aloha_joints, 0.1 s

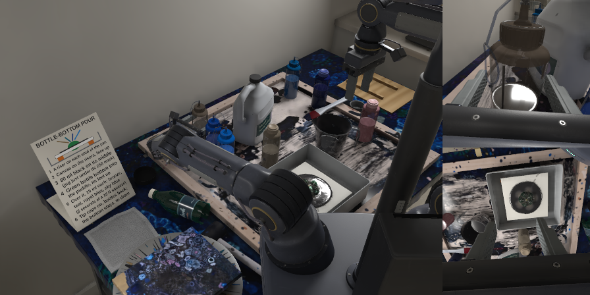R joints -34 20 12 86 -18 89 8, 367 -17 1222, 0 0 -100, -65 76 0, 54. L joints 46 82 16 38 66 65 50, 691 409 880, 78 -62 -9, -62 -79 0, 78. Torso joints 581. Base. Camera -615 325 1854, 76 1 -64, 1 -100 0
[0.808, 1.426, 0.271, 0.661, 1.144, 1.136, 0.868, 0.71, -0.589, 0.346, 0.205, 1.510, -0.313, 1.548, 0.134, 0.49, 0.581, 0.000, 0.000, 0.000]

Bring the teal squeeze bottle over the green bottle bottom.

[0.845, 1.392, 0.271, 0.712, 1.140, 1.154, 0.847, 0.71, -0.589, 0.346, 0.205, 1.510, -0.314, 1.547, 0.135, 0.49, 0.581, 0.000, 0.000, 0.000]
